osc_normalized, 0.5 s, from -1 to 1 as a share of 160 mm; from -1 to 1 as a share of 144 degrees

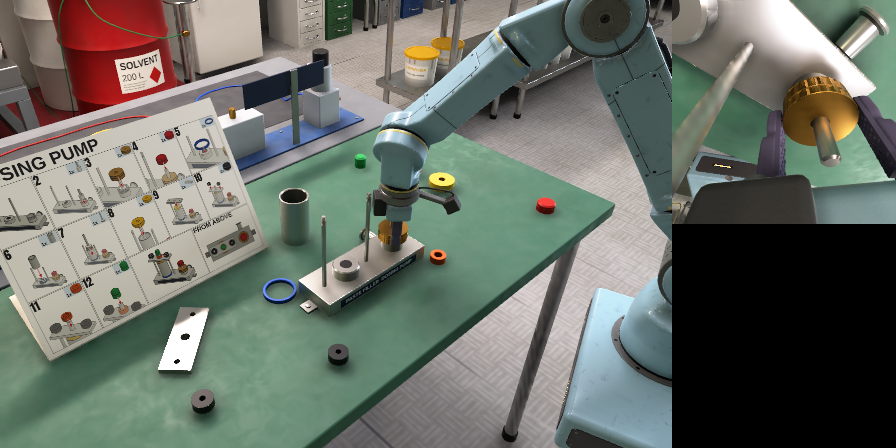R 529 58 69, 0 0 -100, 51 -86 0, 54. Base. Camera 241 816 693, 38 -71 -59, -88 -48 0

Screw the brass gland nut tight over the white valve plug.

[0.163, -0.007, -0.008, 0.000, 0.002, -0.425, -0.24, 0.000, 0.000, 0.000]
